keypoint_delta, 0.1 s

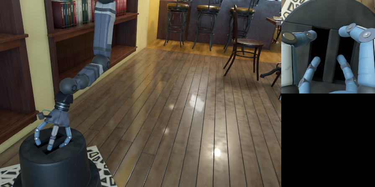R -344 608 809, -24 88 -41, -29 34 90, 67, tips 0 -41 147, 45 -7 146, 0 42 147, -44 6 146. Base. Camera 1023, 2 41 91, 100 -5 0

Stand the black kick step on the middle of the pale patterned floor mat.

R514463513508490477493507512t500489500i509504500m500511500r474490497 B500500500
